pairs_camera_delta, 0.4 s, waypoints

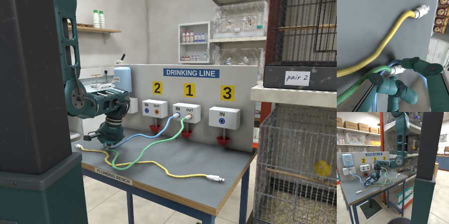R -248 134 970, -31 54 78, 0 -82 57, 37, tips 0 30 107, 22 13 152, -22 13 152. Base. Camera 1236, -2 -97 -24

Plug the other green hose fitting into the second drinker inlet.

position x=+0 y=+3 z=+0 rotation rx=-0.2 ry=+0.0 rz=+0.1 grip=-3 index index_x=-4 index_y=-2 index_z=+0 middle middle_x=+5 middle_y=-2 middle_z=+0 | base forward=+0 left=+0 turn_left=+0.0
